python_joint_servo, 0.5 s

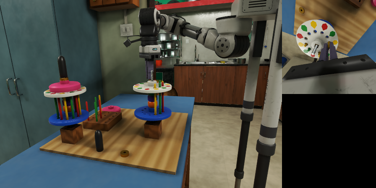R joints 42 107 -78 131 -69 87 52, 552 156 1056, 1 0 -100, 61 -79 0, 7. Torso joints 687. Base. Camera 351 862 1172, 31 -92 -25, -95 -31 -4
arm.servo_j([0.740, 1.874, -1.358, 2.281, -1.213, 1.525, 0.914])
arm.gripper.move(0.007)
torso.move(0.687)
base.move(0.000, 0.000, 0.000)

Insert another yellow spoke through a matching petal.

arm.servo_j([0.737, 1.860, -1.397, 2.296, -1.251, 1.501, 0.922])
arm.gripper.move(0.000)
